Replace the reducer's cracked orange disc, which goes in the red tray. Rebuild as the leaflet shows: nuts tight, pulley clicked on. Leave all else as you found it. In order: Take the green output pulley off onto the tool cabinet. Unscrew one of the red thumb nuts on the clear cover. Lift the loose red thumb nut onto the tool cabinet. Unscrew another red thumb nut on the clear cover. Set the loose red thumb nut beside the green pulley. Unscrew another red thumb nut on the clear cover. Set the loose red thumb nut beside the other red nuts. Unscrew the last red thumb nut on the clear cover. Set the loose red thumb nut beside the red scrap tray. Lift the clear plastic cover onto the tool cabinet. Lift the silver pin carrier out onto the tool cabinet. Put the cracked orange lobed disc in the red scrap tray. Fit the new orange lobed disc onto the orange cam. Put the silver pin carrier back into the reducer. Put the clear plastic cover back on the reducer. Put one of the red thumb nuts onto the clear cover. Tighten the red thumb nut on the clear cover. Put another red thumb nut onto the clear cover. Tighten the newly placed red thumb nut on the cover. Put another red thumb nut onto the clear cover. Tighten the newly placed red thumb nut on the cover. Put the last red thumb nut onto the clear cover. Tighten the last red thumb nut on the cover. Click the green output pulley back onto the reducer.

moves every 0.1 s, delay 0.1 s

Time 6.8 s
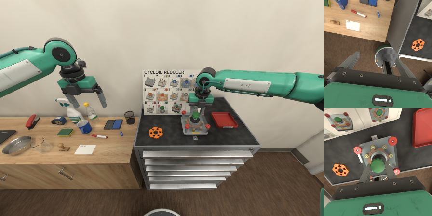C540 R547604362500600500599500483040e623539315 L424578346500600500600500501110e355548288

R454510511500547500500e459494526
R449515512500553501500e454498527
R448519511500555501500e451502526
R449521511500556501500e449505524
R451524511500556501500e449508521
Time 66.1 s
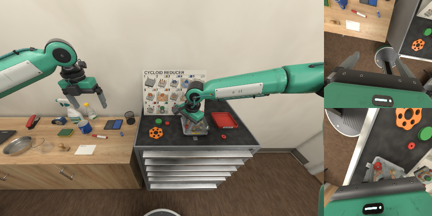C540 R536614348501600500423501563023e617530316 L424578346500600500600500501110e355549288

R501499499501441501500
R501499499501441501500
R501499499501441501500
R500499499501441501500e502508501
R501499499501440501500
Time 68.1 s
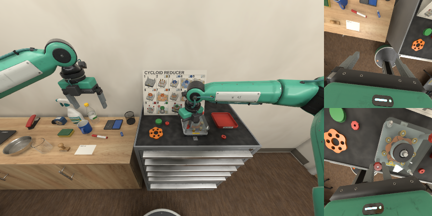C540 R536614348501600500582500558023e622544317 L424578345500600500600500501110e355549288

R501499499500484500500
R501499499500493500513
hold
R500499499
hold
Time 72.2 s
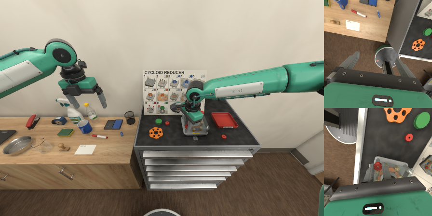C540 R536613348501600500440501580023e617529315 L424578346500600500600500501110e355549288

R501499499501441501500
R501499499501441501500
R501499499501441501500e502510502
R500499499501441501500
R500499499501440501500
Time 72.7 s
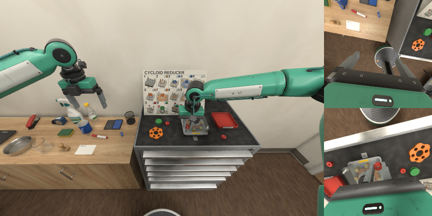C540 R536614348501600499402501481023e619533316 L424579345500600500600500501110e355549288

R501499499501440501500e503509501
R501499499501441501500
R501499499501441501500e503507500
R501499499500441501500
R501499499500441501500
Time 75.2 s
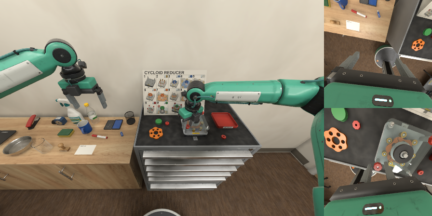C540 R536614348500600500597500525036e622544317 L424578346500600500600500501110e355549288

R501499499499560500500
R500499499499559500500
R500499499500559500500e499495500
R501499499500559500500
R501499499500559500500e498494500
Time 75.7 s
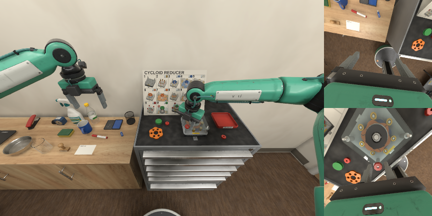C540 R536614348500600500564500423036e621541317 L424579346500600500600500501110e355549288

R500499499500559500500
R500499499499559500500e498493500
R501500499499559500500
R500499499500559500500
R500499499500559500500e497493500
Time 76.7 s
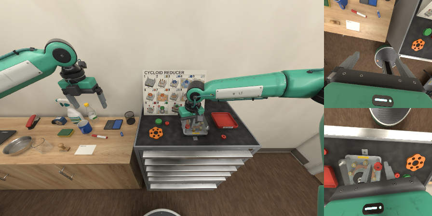C540 R536614348500600500400500499036e619533316 L424578346500600500600500501110e355549288

R500499499500559500500e495492500
R501499499499559500500
R501499499499559500500
R500499499500559500500e493490501
R501500499500556499500
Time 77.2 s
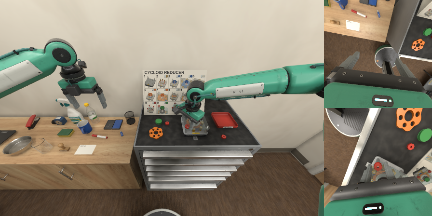C540 R536614348500600500455500589036e617528315 L424578346500600500600500501110e355549288

R501499499499540500500
R501499499499522500476
R501499499500509500500
hold
hold
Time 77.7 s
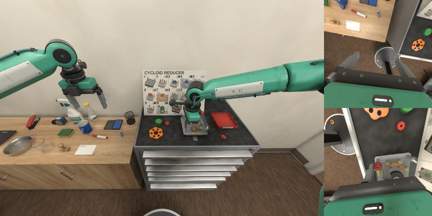C540 R536614348500600500495500600023e616526315 L424579346500600500600500501110e355549288

R500499499500500500500
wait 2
R500499499500475500500
R500499499501450500500e502508502
R500499499501441501500
R500499499501441501500
R500499499501441501500e502510502
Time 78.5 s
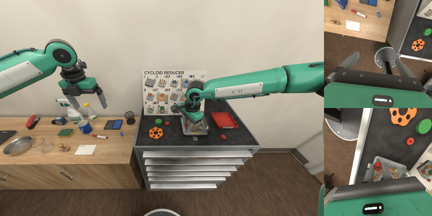C540 R536614348501600500431501573023e618530316 L424579345500600500600500501110e355549288

R500499499501441501500
R500499499501441501500
R501499499501441501500e503509501
R501499499501441501500
R501499499501441501500
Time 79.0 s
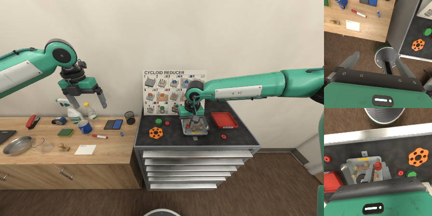C540 R536613348501600500402501481023e619533316 L424578345500600500600500501110e355549288

R501499499501441501500e502508501
R501499499500440501500
R501499499500440501500
R501499499500441501500e501507501
R501499499501441501500
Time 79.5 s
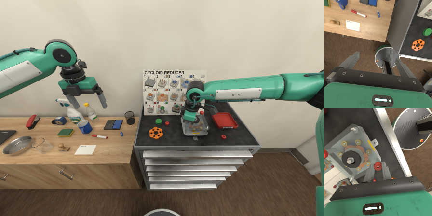C540 R536613348501600500486500401023e620538316 L424579345500600500600500501110e355549288

R501499499501441501500
R501499499501441500500e501506501
R501499499501441500500
R501499499501441501500
R501499499501441501500e500505501
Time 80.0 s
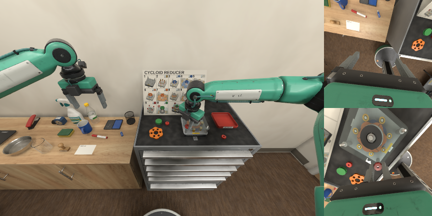C540 R536613348501600500583499445023e621542317 L424578345500600500600500501110e355549288

R501499499501441501500
R501499499501441501500
R501499499501440501500e499505501
R501499499501444501500
R501499499501460501500
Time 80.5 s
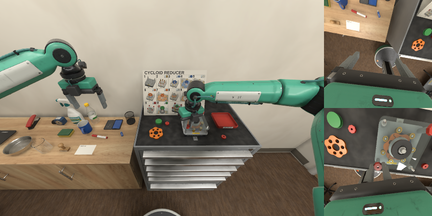C540 R536613348500600500586500551023e622544317 L424578345500600500600500501110e355549288

R501499499501478500513
R501499499500491500500
R500499499
hold
R500499499501504500500
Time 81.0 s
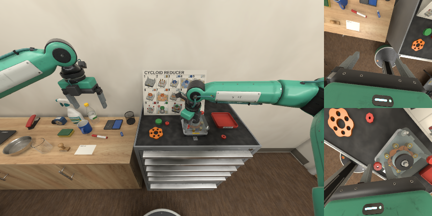C540 R536613348500600500567500574036e622545317 L424578346500600500600500501110e355549288

R501499499500524500500
R501500499500547500500e499495500
R501500499500558500500
R500499498499559500500
R500499499499559500500e497495501
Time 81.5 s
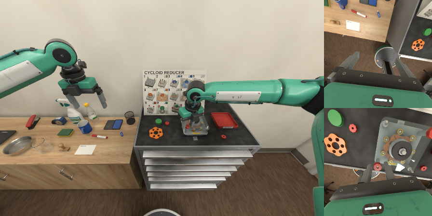C540 R536613348501600500599499513036e622543317 L424578346500600500600500501110e355549288

R501499499500559500500
R501499499500559500500
R501499499500559500500e498495500
R500499499500559500500
R500499499500559500500e498493500
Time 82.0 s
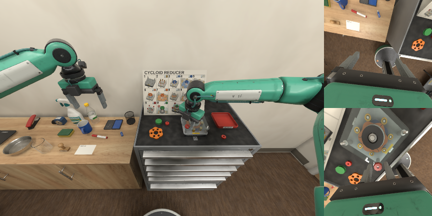C540 R536613348501600500555500416036e621540317 L424578345500600500600500501110e355549288

R500499498499559501500
R501499498499559500500e498494500
R501500499500559500500
R500499500500559500500e497493500
R501499499499559500500
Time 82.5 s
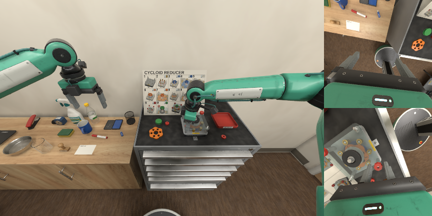C540 R536613348500600500448500414036e620536316 L424578346500600500600500501110e355549288

R501499499500558500500
R500500498500552500500e495493501
R500500498499542500500
R501499499500525500500
R501499500500510500476
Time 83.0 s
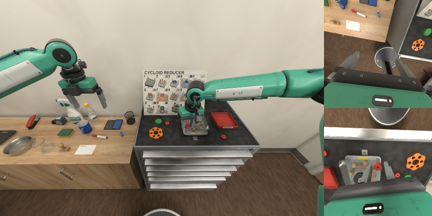C540 R536613348500600500400500490036e619533316 L424579346500600500600500501110e355549288

R501499499500503500500
hold
hold
R501499499500495500500
R501499499500475500500
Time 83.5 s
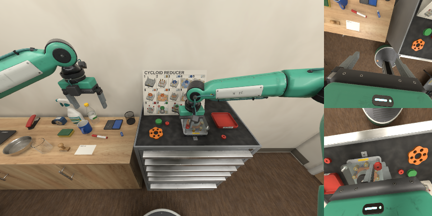C540 R536613348500600500400500494023e619533316 L424579345500600500600500501110e355549288

R501499499501453500500e502506501
R501499499501444500500
R501499499501442500500
R501499499501441501500e501507501
R501499499501441501500
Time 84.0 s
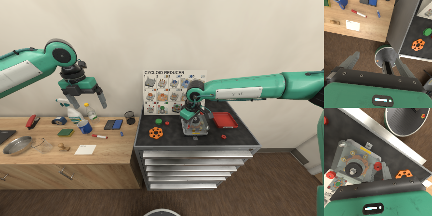C540 R536613348500600500444500417023e620537316 L424578345500600500600500501110e355549288

R501499499501442500500
R501499499501442500500e500506502
R501499499501441501500
R501499499501441501500
R501499499501442501500e500506501
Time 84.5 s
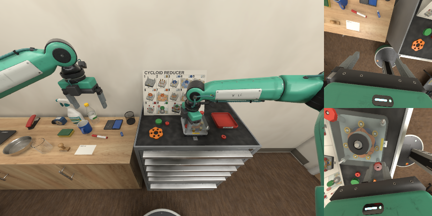C540 R536613348500600499549499413023e621541317 L424579346500600500600500501110e355549288

R501499499501442501500
R501499499501441501500
R501498499501441501500e500505501
R501496499501441501500
R501495499501446501500
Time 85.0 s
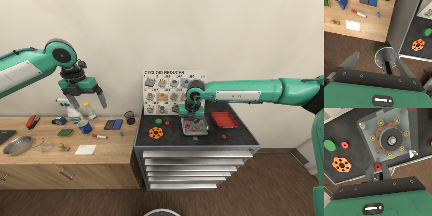C540 R536613348500600499600500505023e622543317 L424579345500600500600500501110e355549288

R500497499501466500500
hold
hold
R501499499500500500500
R501499499
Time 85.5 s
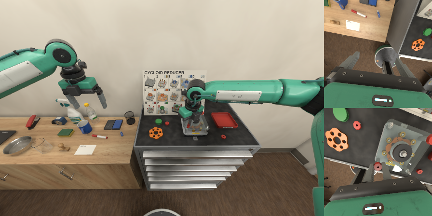C540 R536612348500600500589500545023e622544317 L424579346500600500600500501110e355549288

R501497499500501500500
R500489499500508500500e497492500
R498482500500517500500e496488500
R490486503500531500500e490490505
R482497506499544500500e482494511
R478507509499551500500e477496514
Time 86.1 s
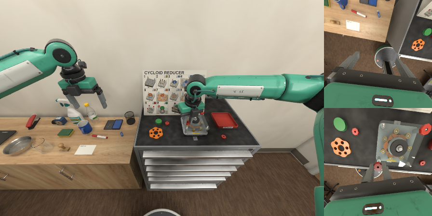C540 R533607350500600500599500511023e617540319 L424578346500600500600500501110e355549288

R478514510500554500500
R479518509500555500500
R479519507500556501500
R480520507500556501500e478504512
R482521507500555500500e475503512
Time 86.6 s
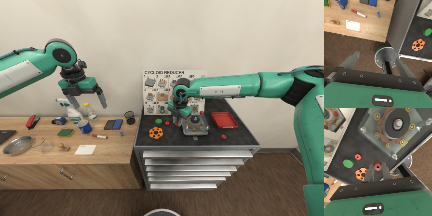C540 R521616355500600499560500420023e605541326 L424578345500600500600500501110e355549288

R483522507500555500500e477506511
R486524505500555500500
R491524503500548500500
R495522501500538500500
R499516500500522501500
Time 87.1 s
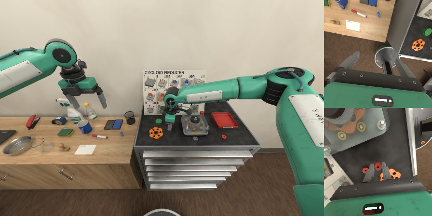C540 R514629358500600500468500405023e596545330 L424579345500600500600500501110e355549288

R501509499
R501503499500501500500
hold
R501500499500500500500
hold
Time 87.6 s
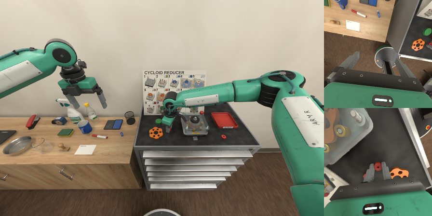C540 R513632359500600500456500410023e596546331 L424578345500600500600500501110e355549288

R501500499500500500510
R501500499500500500508
R500498499
hold
R501495498
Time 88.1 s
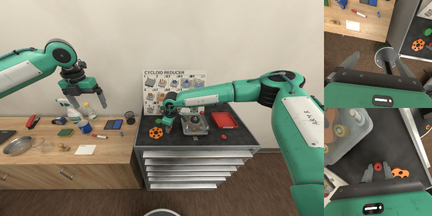C540 R513632359500600500456500410031e596546331 L424578345500600500600500501110e355549288

R502487498500505500500
R503478500500514500500
R510471502500530500500e506481494
R518467505500546500503e512476490
R525468507499554500500e516478488
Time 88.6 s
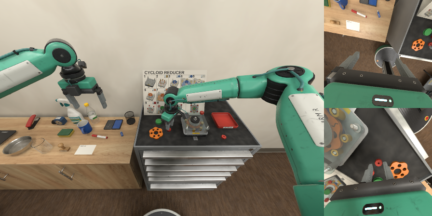C540 R516622359500600500429500430031e600538327 L424579345500600500600500501110e355549288

R529472508499555500500
R533476510499555500500
R535479511499555499500
R536483511499555499500e517487486
R537487511500555500500e517487485
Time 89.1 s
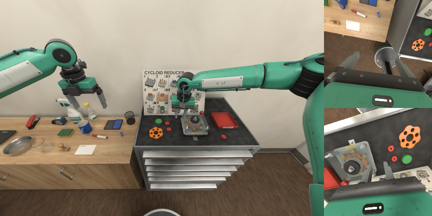C540 R531610364500600500401500517034e609530321 L424579345500600500600500501110e355549288

R538489512500555500500e516490486
R539491512499555499500e515492487
R539493512499555499500e513494488
R539495512500554500500e513495488
R536499511500550500500e510497491
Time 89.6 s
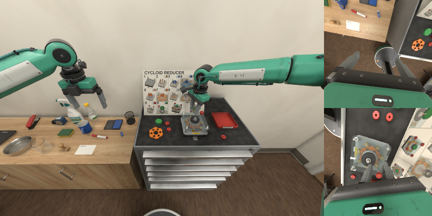C540 R553604372500600500475500597034e620524311 L424578345500600500600500501110e355549288

R530503509500544500500
R519508506500531499500
R508511502500517499500
R502507500500507500500
R500502499
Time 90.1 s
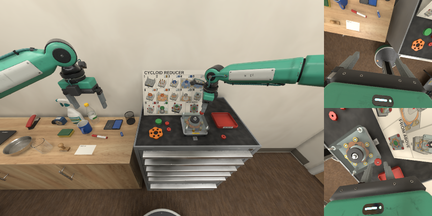C540 R564608375500600500534500594034e622524309 L424578345500600500600500501110e355549288

R500500498
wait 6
R500499499
hold
hold
hold
R500506499500503500500
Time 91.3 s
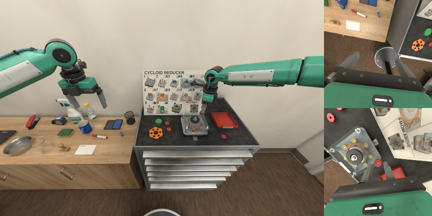C540 R564608375500600500535500594034e622524309 L424578345500600500600500501110e355549288

R500512499500505500500
R500512499
R500509499500501500500
R500506499
hold
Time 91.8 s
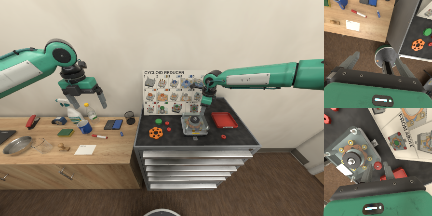C540 R564613375500600500539500592034e622526311 L424578345500600500600500501110e355549288

R500500499
R500499499500500500478
hold
hold
hold
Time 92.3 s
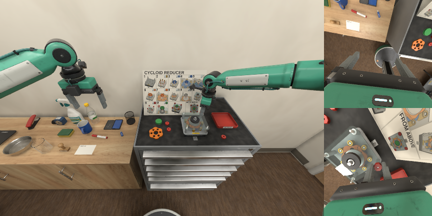C540 R563614376500600500539500592023e622526311 L424578345500600500600500501110e355549288

hold
hold
R501499499501475500500
R501499499501450500500e503509502
R501499499501442500500
R501499499501441500500
